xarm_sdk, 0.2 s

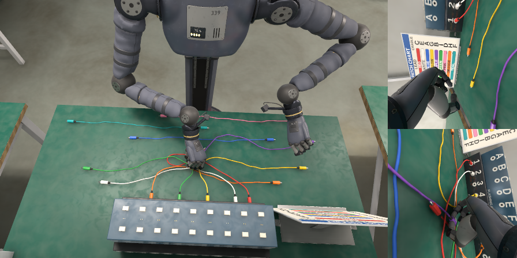R 428 -38 801, 27 -35 -89, 75 66 -4, 1, tips 17 34 107, 19 56 109, 7 44 67, -10 40 59, -21 40 54. L 386 389 909, 20 67 -72, -96 28 0, 9, tips 18 -30 106, 17 -65 108, 7 -43 74, -10 -41 66, -21 -39 60. Base. Camera 791 -37 1760, -49 1 -87, -2 100 2
right.set_servo_cartesian([427.9, -38.4, 801.0, -177.7, 26.5, 132.7])
right.set_gripper_position(8)
right.move_thumb(17.2, 34.0, 106.6)
right.move_index(18.7, 56.2, 109.0)
right.move_middle(6.7, 43.6, 66.5)
right.move_ring(-9.9, 40.1, 59.3)
right.move_little(-21.3, 39.7, 53.9)
left.set_servo_cartesian([385.9, 388.8, 908.5, -179.9, 43.9, -106.4])
left.set_gripper_position(83)
left.move_thumb(18.0, -29.6, 106.4)
left.move_index(17.4, -64.8, 108.2)
left.move_middle(6.7, -43.2, 73.7)
left.move_ring(-9.8, -40.7, 66.0)
left.move_little(-21.1, -38.9, 59.6)
base.move(0.0, 0.0, 0.0)

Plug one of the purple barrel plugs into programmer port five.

right.set_servo_cartesian([428.0, -38.3, 803.9, -177.7, 26.5, 132.7])
right.set_gripper_position(0)
right.move_thumb(20.3, 56.9, 91.4)
right.move_index(23.7, 33.2, 91.9)
right.move_middle(6.7, 43.6, 63.5)
right.move_ring(-9.9, 41.1, 57.3)
right.move_little(-21.3, 40.7, 51.9)
left.set_servo_cartesian([386.2, 388.7, 908.4, -180.0, 43.9, -106.5])
left.move_thumb(18.5, -30.0, 106.7)
left.move_index(17.1, -63.8, 108.1)
left.move_middle(6.7, -43.2, 73.8)
left.move_little(-20.8, -38.9, 59.7)
base.move(-0.1, 0.0, 0.0)
